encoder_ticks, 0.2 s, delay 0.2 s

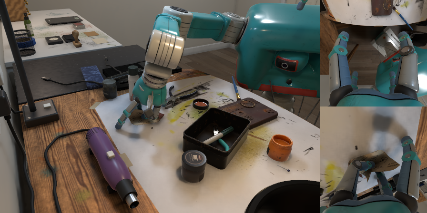R joints 104 59 -86 51 -92 106 -48, 601 -463 11, -20 -31 -93, -48 -79 37, 0, tips 0 -6 120, 78 0 121, 0 7 121, -79 0 120. L joints 147 23 -77 52 -52 112 -20, 417 -38 277, 0 0 -100, 0 -100 0, 126, tips 0 73 123, 73 0 123, 0 -73 123, -73 0 123. Torso joints 168. Camera 1125 -276 369, -83 -22 -52, -26 96 1
3236,2723,1071,2627,1004,3256,1505,0,0,-6,120,78,0,121,0,7,121,-79,0,120,3724,2312,1175,2640,1458,3327,1819,126,0,73,123,73,0,123,0,-73,123,-73,0,123,168

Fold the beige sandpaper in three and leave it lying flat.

3199,2814,1132,2700,1070,3183,1512,28,0,-23,124,96,0,109,0,19,123,-96,0,109,3724,2310,1174,2635,1457,3328,1817,126,0,73,123,73,0,123,0,-73,123,-73,0,123,167
